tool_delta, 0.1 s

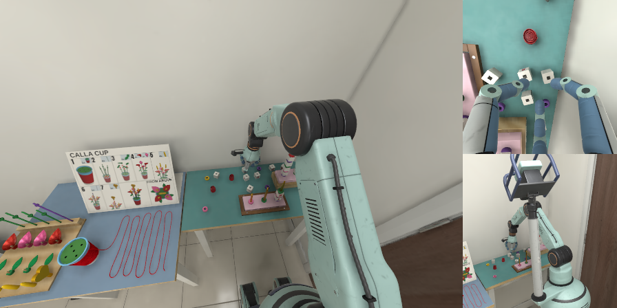R 87 642 533, -10 99 7, 32 -3 95, 41, tips 0 -28 147, 25 14 147, -25 14 147. Base. Camera 1523, 0 72 69, 100 0 0

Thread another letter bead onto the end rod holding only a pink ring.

R513513524498502502499t500500500i500500500m500499500 B500500500
